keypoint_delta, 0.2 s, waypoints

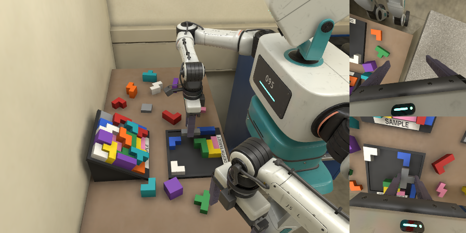R 63 707 711, 0 100 0, -7 0 100, 46. L 146 640 308, 0 100 0, 50 0 -87, 128. Base. Camera 778, 1 67 74, 100 -1 0

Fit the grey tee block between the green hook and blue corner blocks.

R499509501499500508501500492 L500500500 B500500500
